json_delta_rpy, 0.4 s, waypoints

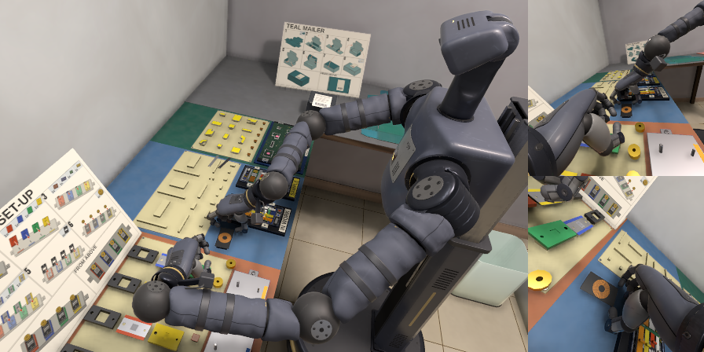R 526 146 -5, 3 0 -100, 100 6 3, 28, tips 15 18 108, 16 77 109, 6 44 68, -10 41 60, -21 40 55. L 520 309 69, -34 -53 -78, -43 82 -38, 4, tips 18 -34 107, 18 -61 108, 6 -43 73, -10 -40 66, -21 -39 59. Base. Camera 330 800 790, 13 -75 -65, -96 -25 10

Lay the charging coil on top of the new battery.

{"right": {"position": {"x": 0.0, "y": 0.0, "z": -2.0}, "rotation": {"roll": 0.0, "pitch": 0.0, "yaw": 0.5}, "grip": 0.26, "thumb": {"thumb_x": 1.0, "thumb_y": 2.0, "thumb_z": -2.0}, "index": {"index_x": 1.0, "index_y": -2.0, "index_z": -1.0}, "middle": {"middle_x": 0.0, "middle_y": 0.0, "middle_z": 6.0}, "ring": {"ring_x": 0.0, "ring_y": -1.0, "ring_z": 5.9}, "little": {"little_x": 0.0, "little_y": -1.0, "little_z": 4.9}}, "left": {"position": {"x": -0.3, "y": 0.6, "z": 0.0}, "rotation": {"roll": -0.2, "pitch": 0.0, "yaw": 0.1}, "thumb": {"thumb_x": 0.0, "thumb_y": 0.0, "thumb_z": -0.1}, "index": {"index_x": -0.2, "index_y": 0.3, "index_z": -0.1}, "middle": {"middle_x": -0.4, "middle_y": -0.5, "middle_z": -0.6}, "ring": {"ring_x": 0.0, "ring_y": 0.3, "ring_z": -0.3}, "little": {"little_x": 0.6, "little_y": -0.2, "little_z": -1.3}}, "base": {"forward": 0.0, "left": 0.0, "turn_left": 0.1}}
